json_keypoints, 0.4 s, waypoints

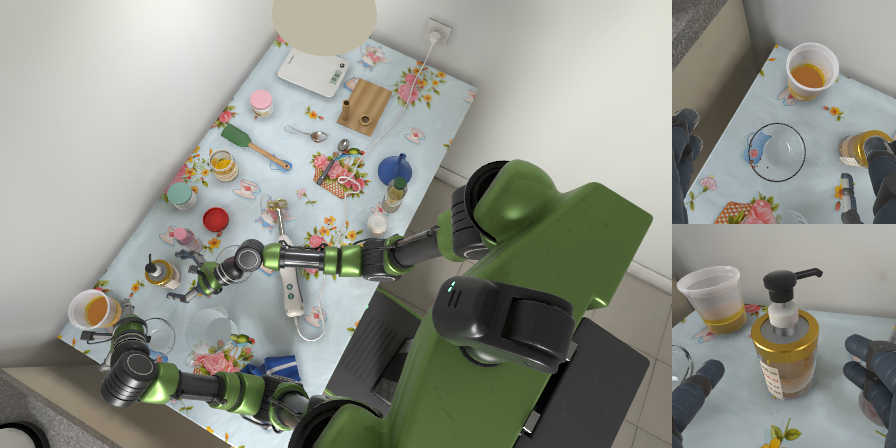R 633 207 107, 81 43 -39, 47 -88 0, 96, tips 0 -57 145, 12 56 147, -12 55 147. L 587 381 258, 50 28 -82, 50 -87 0, 126, tips 0 75 146, 12 -74 146, -12 -74 147. Base. Camera 179 137 1264, 16 -26 -95, -80 -60 3
{"right": {"points": [535.2, 155.0, 153.5, 605.9, 257.8, 106.8, 660.0, 155.5, 106.9], "thumb": [0.0, -57.1, 145.0], "index": [11.5, 56.0, 146.9], "middle": [-11.5, 55.3, 146.6]}, "left": {"points": [526.7, 347.4, 356.1, 622.8, 317.7, 258.0, 550.3, 444.6, 257.4], "thumb": [0.0, 74.6, 146.0], "index": [11.5, -74.3, 146.5], "middle": [-11.5, -73.8, 146.9]}, "base": [0.0, 0.0, 0.000]}

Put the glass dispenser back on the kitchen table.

{"right": {"points": [509.5, 112.3, 261.2, 561.4, 212.9, 190.7, 622.6, 113.9, 190.5], "thumb": [0.0, -57.3, 145.0], "index": [11.5, 56.8, 146.7], "middle": [-11.5, 56.2, 146.5]}, "left": {"points": [527.0, 347.5, 355.9, 623.1, 318.0, 257.8, 550.6, 444.8, 257.3], "thumb": [0.0, 74.5, 146.0], "index": [11.5, -73.5, 146.5], "middle": [-11.5, -73.7, 146.9]}, "base": [0.0, -0.1, 0.000]}
